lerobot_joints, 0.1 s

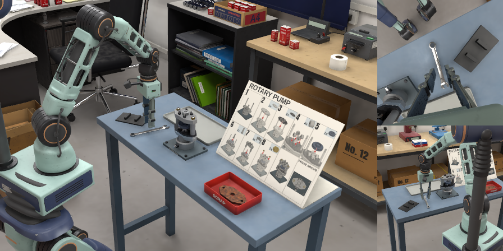R joints 25 25 28 109 -15 49 -145, 484 -18 52, 0 1 -100, 42 91 1, 30. Torso joints 285. Base. Camera -782 -1147 981, 70 52 -49, 60 -80 2
{"j1.pos": 25.2, "j2.pos": 25.0, "j3.pos": 27.8, "j4.pos": 109.0, "j5.pos": -14.5, "j6.pos": 49.4, "j7.pos": -145.3, "grip.pos": 22, "t1.pos": 285.3, "forward.pos": 0.0, "left.pos": 0.0, "turn_left.pos": 0.0}

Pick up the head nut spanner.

{"j1.pos": 25.2, "j2.pos": 25.2, "j3.pos": 27.7, "j4.pos": 109.2, "j5.pos": -14.7, "j6.pos": 49.0, "j7.pos": -145.3, "grip.pos": 22, "t1.pos": 285.2, "forward.pos": -0.1, "left.pos": 0.2, "turn_left.pos": 0.0}
